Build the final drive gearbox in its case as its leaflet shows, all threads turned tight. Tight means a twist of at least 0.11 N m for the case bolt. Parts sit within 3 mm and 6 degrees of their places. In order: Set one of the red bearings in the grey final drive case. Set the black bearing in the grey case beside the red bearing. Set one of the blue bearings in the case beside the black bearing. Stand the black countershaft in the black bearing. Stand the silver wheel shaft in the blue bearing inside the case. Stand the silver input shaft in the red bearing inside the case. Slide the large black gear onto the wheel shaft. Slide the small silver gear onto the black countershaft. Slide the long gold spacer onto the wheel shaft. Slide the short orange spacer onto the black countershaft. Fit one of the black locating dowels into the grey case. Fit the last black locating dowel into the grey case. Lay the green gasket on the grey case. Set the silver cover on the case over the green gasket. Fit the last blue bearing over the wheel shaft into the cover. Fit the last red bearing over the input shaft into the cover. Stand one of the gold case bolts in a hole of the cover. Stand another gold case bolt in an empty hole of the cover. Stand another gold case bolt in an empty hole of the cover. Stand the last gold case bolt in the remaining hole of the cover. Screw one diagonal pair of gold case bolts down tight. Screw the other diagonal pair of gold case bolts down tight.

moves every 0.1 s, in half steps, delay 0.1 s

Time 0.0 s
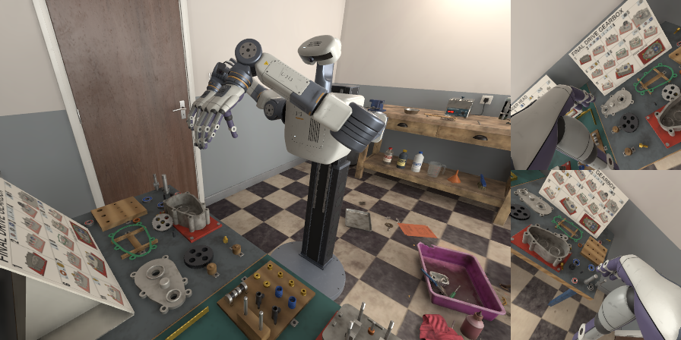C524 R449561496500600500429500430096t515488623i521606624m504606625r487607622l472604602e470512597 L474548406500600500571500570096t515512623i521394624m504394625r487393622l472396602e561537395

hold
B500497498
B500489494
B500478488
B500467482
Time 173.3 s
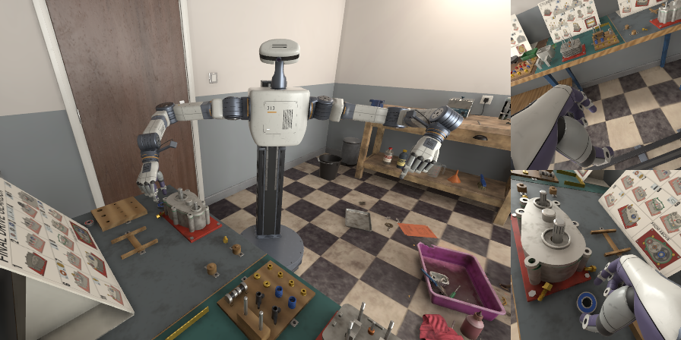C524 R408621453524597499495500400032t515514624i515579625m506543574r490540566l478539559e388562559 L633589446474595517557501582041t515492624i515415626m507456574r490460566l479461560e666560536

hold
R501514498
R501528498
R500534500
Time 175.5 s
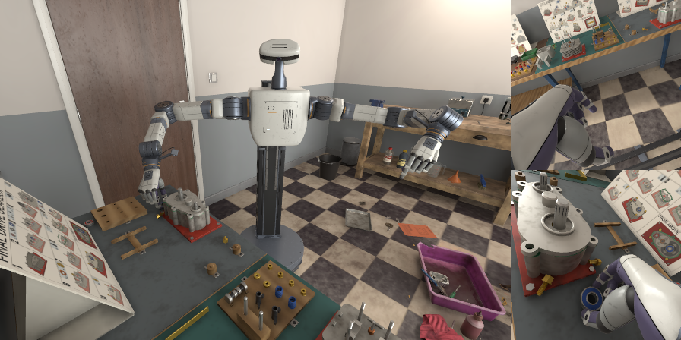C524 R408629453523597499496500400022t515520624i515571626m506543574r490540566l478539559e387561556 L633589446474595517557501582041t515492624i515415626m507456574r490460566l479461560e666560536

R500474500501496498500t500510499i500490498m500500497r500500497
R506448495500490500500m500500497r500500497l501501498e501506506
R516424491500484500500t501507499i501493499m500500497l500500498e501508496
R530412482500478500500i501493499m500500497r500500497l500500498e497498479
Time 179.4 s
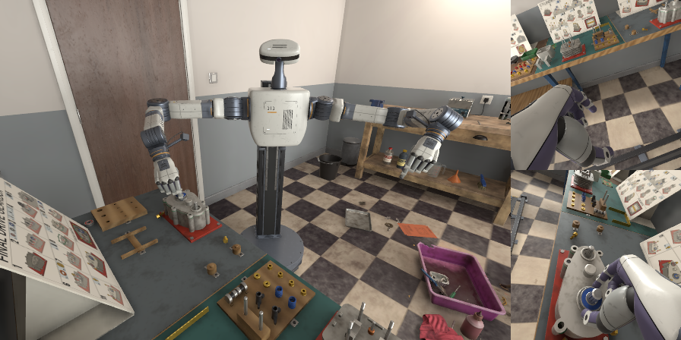C524 R433610439521597509537501407023t515519624i515570625m506544567r490541560l478540554e388554534 L633589447474595517557501582041t515492624i515415626m507456574r490460566l478461560e666560536

Rt500503500i500498500
Rt500501500i501500500
Rt500498500i500502500
Rt500497500i500503500
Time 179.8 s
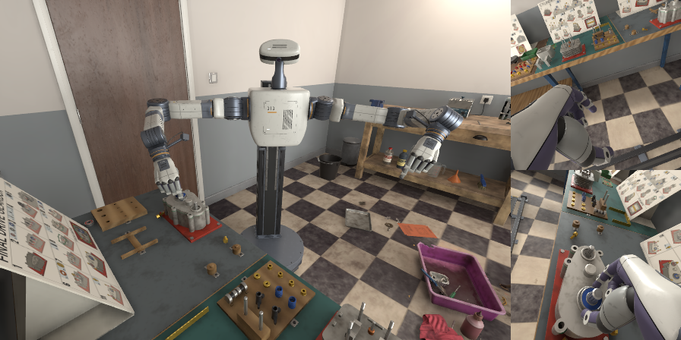C524 R433610439521597509537501407024t515519625i515571625m506544567r490541560l478540554e388554534 L633589446474595517557501582041t515492624i515415626m507456574r490460566l478461560e666560536

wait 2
Rt500501500
Rt500501500
R500498500i500501500
R500494500m500500501r500500501l500500501
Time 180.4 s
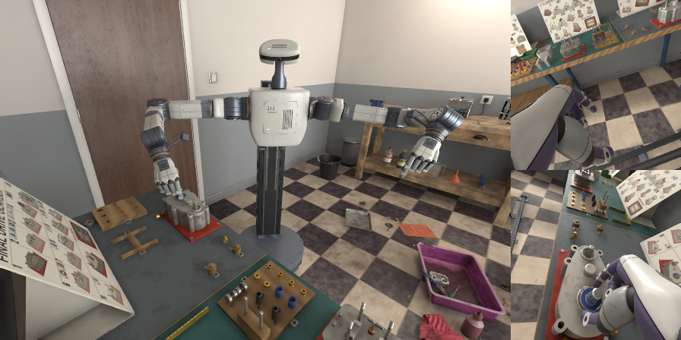C524 R432610439521597509537501407027t515517625i515574625m506544568r490541560l478540554e388554534 L633589446474595517557501582041t515492624i515415626m507456574r490460566l478461560e666560536

R500490500m500500503r500500502l500500502
R500488500t500501500i500501500m500499504r500499504l501499503
R500490500m500499504r500499504
Rm500500503l501499503
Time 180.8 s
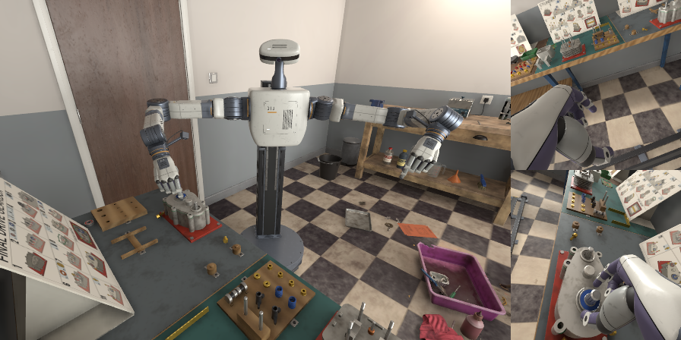C524 R432609439521597509537501407027t515518625i515575625m506544571r491541563l479540557e388554534 L633589446474595517557501582041t515492624i515415626m507456574r490460566l478461560e666560536

Rm500500502r500500502l500500502
Rm500500502
Rl500500501
R496494499500504500500
R491484499500510500500
R478482497499522502500r500500501
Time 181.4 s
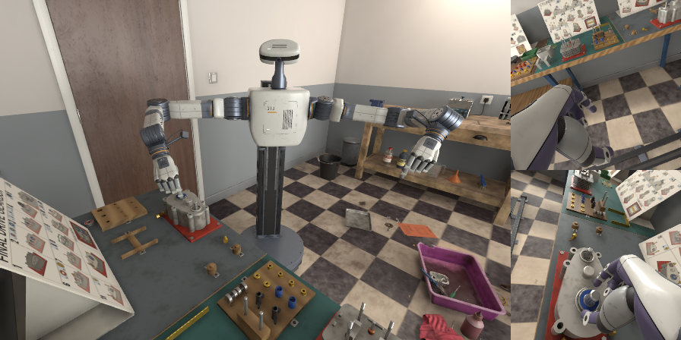C524 R432608438521597509536501407026t515518625i515575625m506543574r491540565l479539559e388554534 L633589446474595517557501582041t515492624i515415626m507456574r490460566l478461560e666560536

R460490495499534504500
R442498492499546504500
R432506490501556506500
R427510489500560507500
